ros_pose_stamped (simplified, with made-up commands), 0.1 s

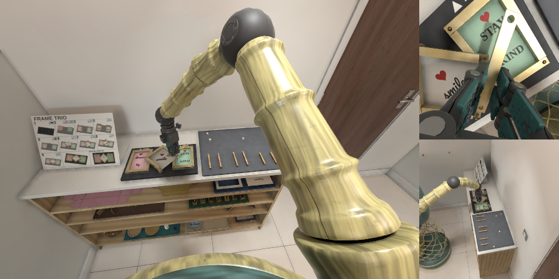R 786 89 104, 2 -3 -100, -83 -56 0, 15. Base. Head -9 40. Camera 134 -13 721, 75 -11 -65, -15 -99 0
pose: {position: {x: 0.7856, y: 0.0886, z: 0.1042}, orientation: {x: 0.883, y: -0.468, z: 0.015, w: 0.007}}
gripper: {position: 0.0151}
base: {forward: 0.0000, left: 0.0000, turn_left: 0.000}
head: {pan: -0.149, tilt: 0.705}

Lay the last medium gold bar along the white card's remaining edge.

pose: {position: {x: 0.7627, y: 0.1270, z: 0.1019}, orientation: {x: 0.909, y: -0.415, z: 0.016, w: 0.009}}
gripper: {position: 0.0003}
head: {pan: -0.147, tilt: 0.704}
